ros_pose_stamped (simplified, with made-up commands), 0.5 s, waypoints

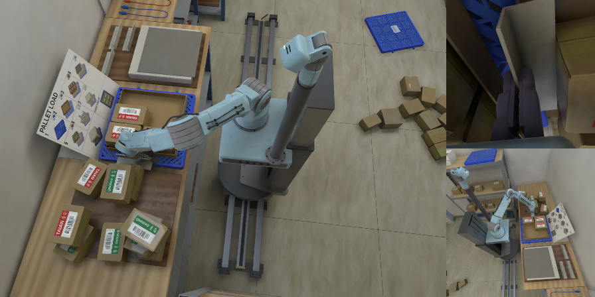R 536 245 71, 3 -6 -100, 6 100 -5, 2. Base. Camera 120 716 1391, 3 -39 -92, -99 -10 0
pose: {position: {x: 0.5359, y: 0.2449, z: 0.0710}, orientation: {x: 0.031, y: 0.999, z: -0.028, w: 0.018}}
gripper: {position: 0.0019}
base: {forward: 0.0000, left: 0.0000, turn_left: 0.000}

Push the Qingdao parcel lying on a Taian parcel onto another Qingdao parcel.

pose: {position: {x: 0.5417, y: 0.3034, z: 0.0688}, orientation: {x: 0.007, y: 1.000, z: -0.024, w: 0.019}}
gripper: {position: 0.0000}
